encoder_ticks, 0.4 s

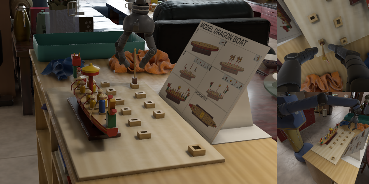R joints 104 -1 -129 43 -73 42 5, 1012 -11 106, -6 4 -100, -65 76 7, 42, tips 0 -26 177, 15 25 178, -15 52 178. Torso joints 629. Camera 41 -1227 525, 60 73 -32, 78 -62 2
3236,2032,577,2542,1220,2526,2101,42,0,-26,177,15,25,178,-15,52,178,629

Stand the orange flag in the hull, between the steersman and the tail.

3231,2038,584,2552,1229,2507,2110,42,0,-27,176,15,25,178,-15,52,178,629
